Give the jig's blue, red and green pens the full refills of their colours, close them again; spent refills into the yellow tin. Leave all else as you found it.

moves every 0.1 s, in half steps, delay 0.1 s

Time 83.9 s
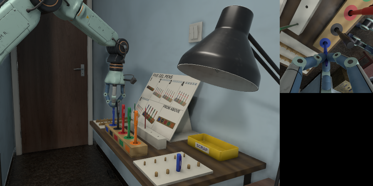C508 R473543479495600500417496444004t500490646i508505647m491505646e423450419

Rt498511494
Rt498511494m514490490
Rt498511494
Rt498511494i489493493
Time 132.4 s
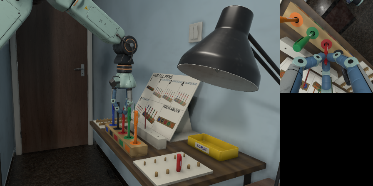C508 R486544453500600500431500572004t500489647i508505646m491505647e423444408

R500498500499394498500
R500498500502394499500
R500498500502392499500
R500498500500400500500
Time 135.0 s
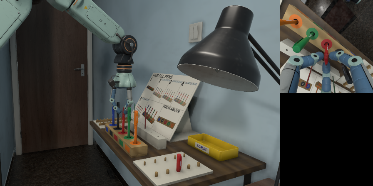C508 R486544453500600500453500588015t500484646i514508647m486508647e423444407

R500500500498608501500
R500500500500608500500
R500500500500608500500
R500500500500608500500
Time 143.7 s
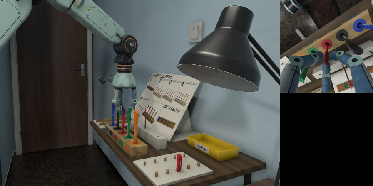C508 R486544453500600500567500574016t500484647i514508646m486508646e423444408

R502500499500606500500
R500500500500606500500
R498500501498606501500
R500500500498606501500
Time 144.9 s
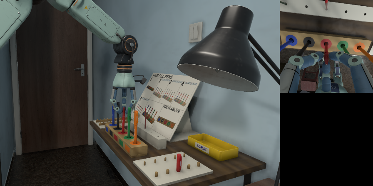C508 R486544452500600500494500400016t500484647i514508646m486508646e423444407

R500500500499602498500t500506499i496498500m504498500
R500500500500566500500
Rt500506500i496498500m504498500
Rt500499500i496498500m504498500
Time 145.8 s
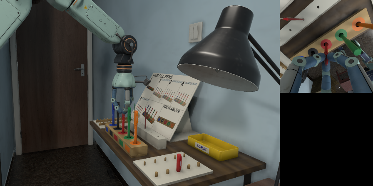C508 R486544452500600500438500421005t500489646i509505646m491505646e423444407

R500498500500458500500t500510495i487493492m513493492
R500498500500418500500m512494493
R500498500500398500500
R500498500500394500500
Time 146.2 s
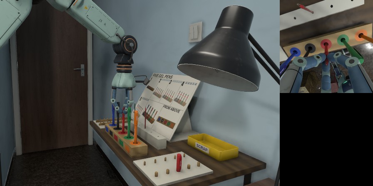C508 R486544453500600500476500403004t500490646i509506646m491504646e423444407

R500498500500392500500
R500498500502392499500
R500500500503392501500
R500498500501392502500t500510495m513495493
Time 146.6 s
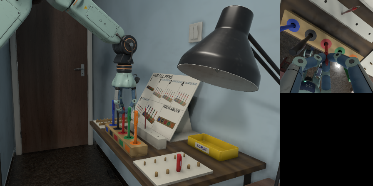C508 R486544453500600500554500416004t500490646i509506646m491504646e423444407

R500498500500392500500
R500500500502392499500
R500498500500394500500
R500498500500392500500
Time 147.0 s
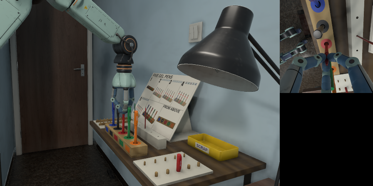C508 R486544452500600500599500483004t500491646i509506646m491505646e423444407

R500500500500392500500
R500498500500394500500m513496493
R500498500501392502500
R500500500501392502500
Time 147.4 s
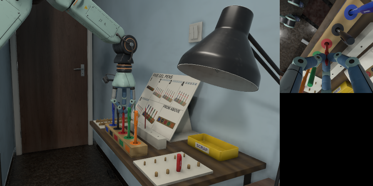C508 R486544453500600500580500561004t500491646i509506646m492505646e423444407

R500500500502392499500
R500500500502394499500
R499498498500392500500
R500498500500392500500
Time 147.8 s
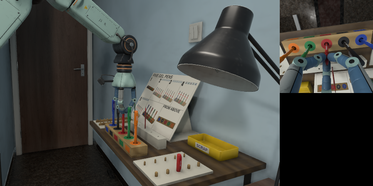C508 R486544452500600500510500600004t500491646i509506646m492505646e423444407

R500500500500392500500
R500500500500392500500
R500500500502392499500
R500500500502392499500
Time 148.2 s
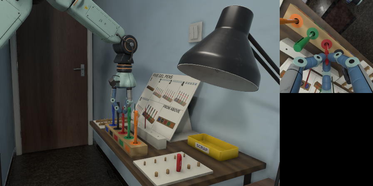C508 R486544453500600500434500575004t500491646i509506646m492505646e423444407

R499498498500392500500
R500498500500392500500
R500500500500394500500
R500500500500400500500i487493492m513496493
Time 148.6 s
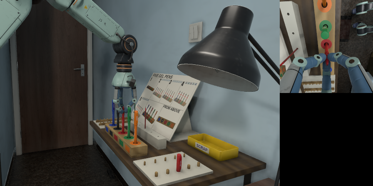C508 R486543453500600500400500501004t500491646i509506646m492505646e423444407

R500500500500434500500
R500500500502476499500
hold
hold
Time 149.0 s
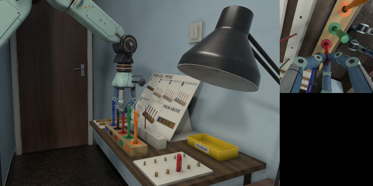C508 R486543453501600500407501462004t500491646i509506646m492506646e423444407

R500486500
R502468499
R502446496500502500500
R506432491498504501500
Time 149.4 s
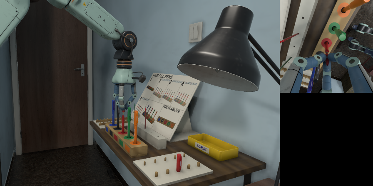C508 R486538452501600500407501463004t500491646i509506646m492506646e422443406

R526446470498508501500
R547474444500512500500
R567490422501518502500
R575498413500522500500
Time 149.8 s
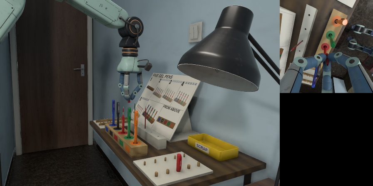C508 R494529443500600500405500470004t500491646i509506646m492506646e421441403

R580502405500526500500
R578502403500526500500
R580508405497524499500
R575522413497522499500t501509495i486493491m513496493
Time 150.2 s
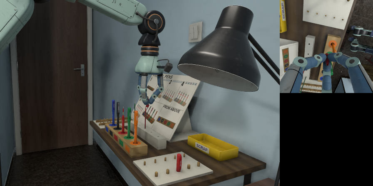C508 R511529422500600501401500489004t500491646i509506646m492506646e429445399

R562554426499518498500
R544586446499514498500
R523608469
R508610490499502498500
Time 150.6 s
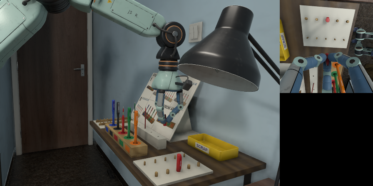C508 R523543408499600500400499501004t500492645i509507646m492507646e441452395

R500592500499502498500
R498562501499504498500
R497532499
hold
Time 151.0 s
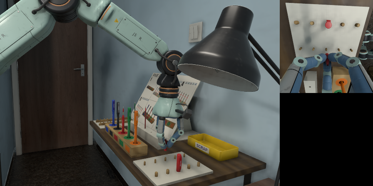C508 R523560407499600500400500503004t500492645i509507646m493507646e447458396

hold
hold
hold
R501504502
R501510502t501508496i485493492
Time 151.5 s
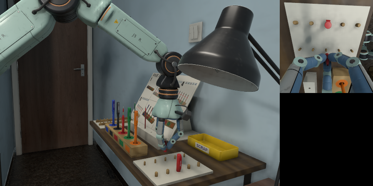C508 R523561407500600500400500503004t500492645i509507646m493507646e447458396

R501512502
R501512502
R501512502
R501510502
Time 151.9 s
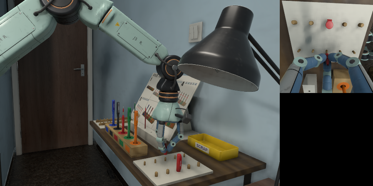C508 R524563407500600500400500503004t500492646i509507646m493507646e448460396

R500510500
R500510500
R500510500
R500512500
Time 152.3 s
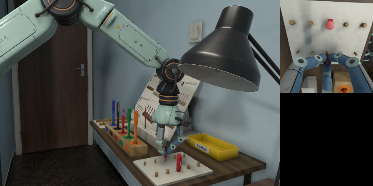C508 R524566407500600500400500503004t500492646i509507646m493507646e449461396

R498512501
R498510501t501508496i484493491m511495494
R500508500t501508496
R500508500t501506497i488495494m509496496
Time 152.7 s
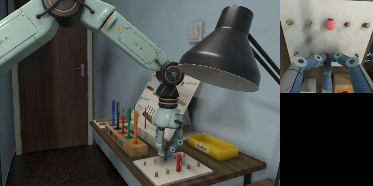C508 R523568408500600500400500503004t500492646i509507646m492507646e450461397

Rt500502499i496498498m503499498
Rt500499500i501500500m500501500
R500500500t500497500i503501500m498502500
Rt500496500i504502500m497502500
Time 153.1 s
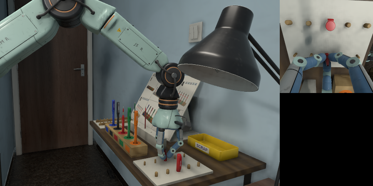C508 R523568407500600500400500503007t500490646i510508647m491507647e450462397

hold
Ri501500500m498501500
Rt500498500i501499500m498500500
Rt500498501
R500488500m498499500
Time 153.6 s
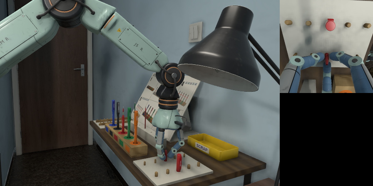C508 R523568407500600500400500503014t500486646i513509647m488509646e450462397

R500460500
R500430500500504500500t500499500
R500404500500512500500
R498392504500520500500
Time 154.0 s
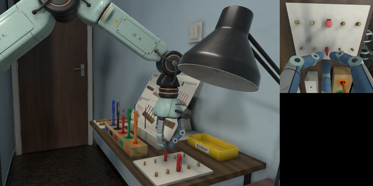C508 R523554408500600500400500508015t500484647i514508647m486508646e445456396

R491390515500524500500
R475402532499526503500
R453430556499526503500
R437460576500526500500
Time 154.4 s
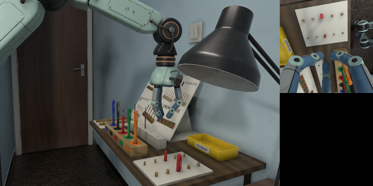C508 R519535413500600500403500524016t500484647i514508647m486508646e439451396

R429486585500524500500
R425500587499522503500
R426504589499520503500
R427504586501520502500
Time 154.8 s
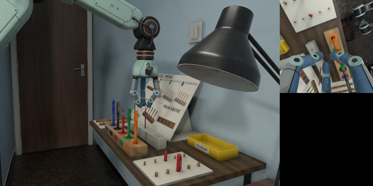C508 R502532434500600499410501543016t500484647i514508647m486508646e426444401

R427504584501520502500
R435504577501518502500
R452502559501514502500
R470502535501510502500
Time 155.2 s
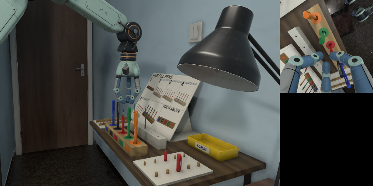C508 R489533449500600499416501554016t500484647i514508647m486508646e421442404

R487502513
hold
R500500500
hold
R500510500
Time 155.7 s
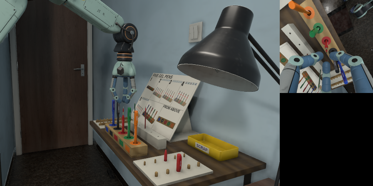C508 R486533452500600500418500557016t500484647i514508647m486508646e420442405

R499534498
R499554498
R499556498
R500544500
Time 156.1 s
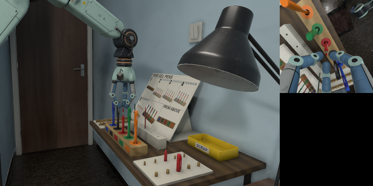C508 R486541452499600500418500557016t500484647i514508647m486508646e423444407

R500520500
hold
hold
Rt500505500i496497500m504498500
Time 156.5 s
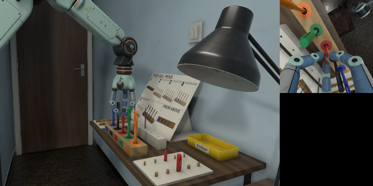C508 R486545452500600500418500557016t500484647i514508647m486508646e424444408

hold
Rt500505500i496497500m504498500
Rt500505500i495497500m504497500
Rt500505500i495497500m504497500
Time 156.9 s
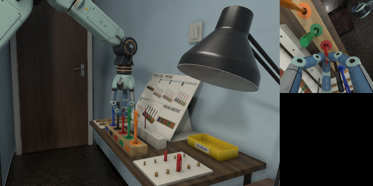C508 R486545452500600500418500557006t500489647i510506647m490506647e423444408

Rt500505500i495497500m505497500
Rt500502499i497498498m503499498
R500502500t500505497i493496495m507496495
Rt500506496i491495494m508495494
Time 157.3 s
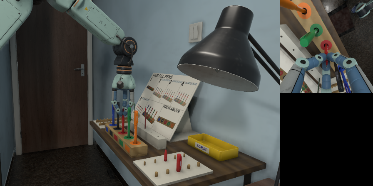C508 R486545452500600500418500557002t500492648i508504648m492505648e423444408

Ri492496495m508496495
hold
R500486500
R500454500t500505497
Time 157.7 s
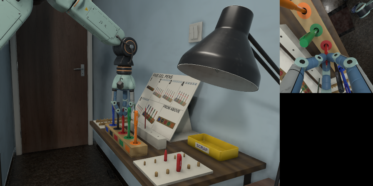C508 R486546452500600500418500557001t500492646i507504647m492504646e424444408

R500420500
R500392500
R507378500499500498500
R523384495498498497500
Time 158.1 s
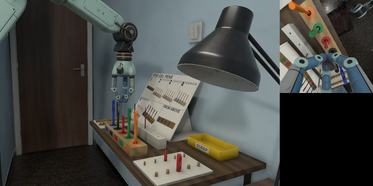C508 R486526452500600500418500557001t500492646i507504647m492504646e418440404

R549406491495498492500
R582452484490500485500
R611490477487498480500
R623510474485498476500
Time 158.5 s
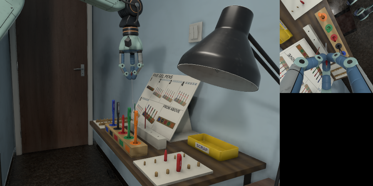C508 R496509450507600496418508556001t500492646i507504647m492504646e421442404

R625518473485498476500
R623524474484498475500
R623532474484498475500
R621542474486498474500
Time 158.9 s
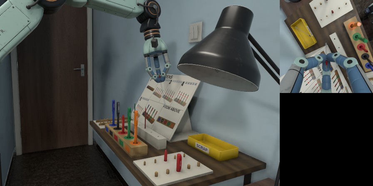C508 R523512443523596485420528553001t500492646i507504646m492504646e434452410

R614556475485498472500
R608570477483498473500
R602580478483498473500
R596588480484496475500
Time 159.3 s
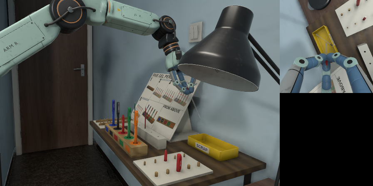C508 R549522437540588474426547548001t500492646i507504646m492504646e447466414

R582582484487496475500
R562568487490498480500
R540546492494498487500m507495496
R519522497496498493500
